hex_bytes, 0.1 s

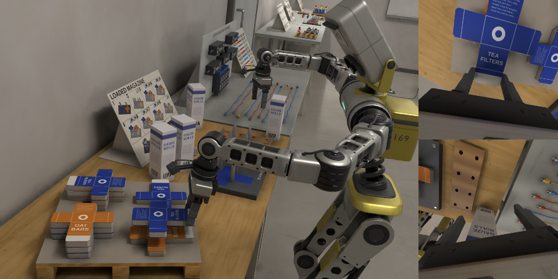R 276 603 1833, 0 100 0, -23 0 97, 110. L 5 646 961, -20 98 -2, -9 0 100, 56. Base. Camera 771, 4 40 91, 100 -9 0

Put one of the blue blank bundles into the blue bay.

80080080080080080000D7C28B47277F57F88339F5800800800
